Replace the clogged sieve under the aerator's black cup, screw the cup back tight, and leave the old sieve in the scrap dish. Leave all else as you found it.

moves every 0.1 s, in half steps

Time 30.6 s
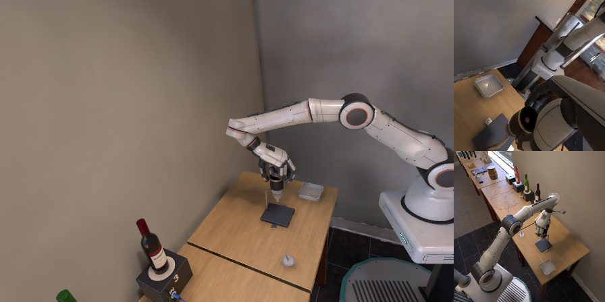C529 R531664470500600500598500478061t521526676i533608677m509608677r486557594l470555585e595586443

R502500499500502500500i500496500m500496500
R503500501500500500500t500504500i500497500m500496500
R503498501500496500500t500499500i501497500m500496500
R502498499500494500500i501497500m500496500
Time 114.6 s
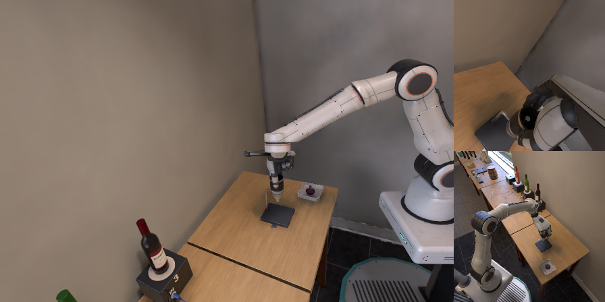C529 R531666470499600500532500595049t523530676i535600678m509601678r486560580l469559572e621562427

R503496501499602498500
R503496501499602498500
R504496503497598499500
R504496503497596499500
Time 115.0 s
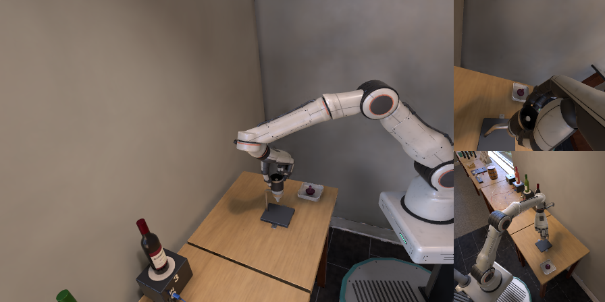C529 R531666470499600501589500546049t522530676i535600678m509601678r486560580l469559572e603575433

R503496501497582499500
R503496501496566500500
R504496500496556500500
R503496498497552502500t508538489i496481495r499501499
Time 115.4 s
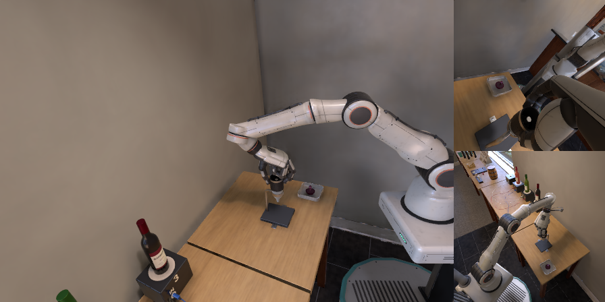C529 R531666471500600501600500494049t516530676i535599678m510602678r486560580l469559572e596584440

R503496496498554501500
R503496494497556502500t515539489
R503496494497552502500
R501496493497548502500t522539489
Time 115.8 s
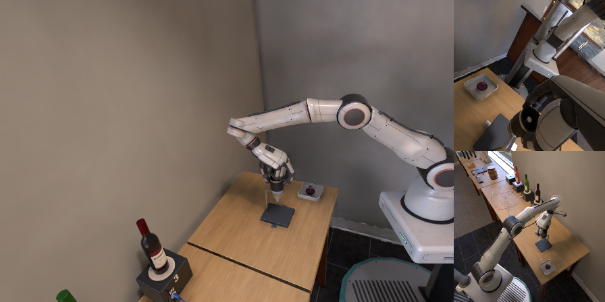C529 R531666471501600501591500458048t510531675i535598678m510602678r485561579l469559572e595587446

R501496497497534502500
R502496499497518504500t524539489m498482494
hold
Rt525540489i495482495
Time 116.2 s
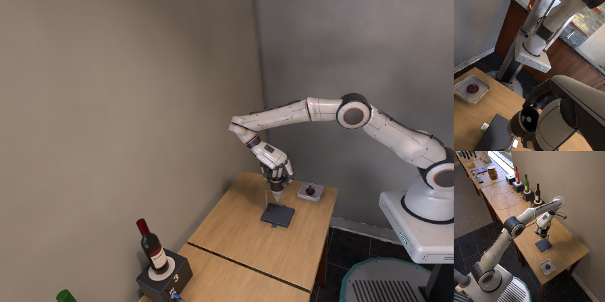C529 R531666470501600501585500447048t511531675i536598678m509601678r485561579l469559572e596587447

Rt518536491i496483496m498483495
Rt511516498i498492498m499492498
Rt499500500i500501500m501500500
Rt499499500m501501500
Rt499499500i500502500m500502500
